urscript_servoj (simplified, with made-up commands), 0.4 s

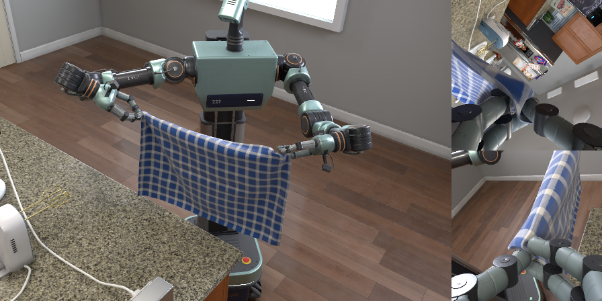R joints 33 80 91 140 -103 51, 411 -383 1297, 6 84 -54, 92 -25 -29, 0, tips 0 -5 144, 12 9 145, -12 5 148. L joints 71 3 48 85 -92 161, 690 28 1314, 6 -99 -11, 67 -4 74, 0, tips 0 4 146, 12 -6 148, -12 -3 147. Torso joints 739. Camera 1742 -362 2061, -81 17 -56, 17 98 6
right: servoj([0.5747, 1.3955, 1.5870, 2.4419, -1.8028, 0.8909])
right: rq_move(255)
right: set_thumb([0.000, -0.005, 0.144])
right: set_index([0.012, 0.009, 0.145])
right: set_middle([-0.012, 0.005, 0.148])
left: servoj([1.2446, 0.0441, 0.8362, 1.4815, -1.6029, 2.8070])
left: rq_move(255)
left: set_thumb([0.000, 0.004, 0.146])
left: set_index([0.012, -0.006, 0.148])
left: set_middle([-0.012, -0.003, 0.147])
set_torso([0.739])

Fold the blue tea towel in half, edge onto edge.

right: servoj([0.5736, 1.3970, 1.5867, 2.4433, -1.8021, 0.8896])
right: set_thumb([0.000, 0.005, 0.140])
right: set_index([0.012, 0.006, 0.144])
right: set_middle([-0.012, -0.007, 0.142])
left: set_thumb([0.000, -0.009, 0.139])
left: set_index([0.012, 0.008, 0.142])
left: set_middle([-0.012, 0.007, 0.142])
